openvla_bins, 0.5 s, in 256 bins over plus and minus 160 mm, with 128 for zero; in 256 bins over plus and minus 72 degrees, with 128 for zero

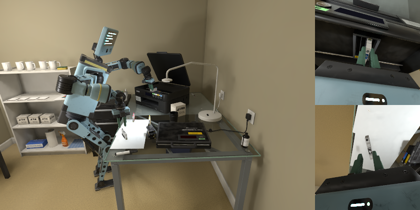R -243 139 1177, 3 94 33, 88 -18 44, 29. L -59 -161 1733, 24 81 53, -70 -24 68, 12. Base. Camera 621, -3 -94 -34

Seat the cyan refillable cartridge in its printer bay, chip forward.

128 128 128 128 128 128 66 128 143 133 128 128 128 0 128 128 128
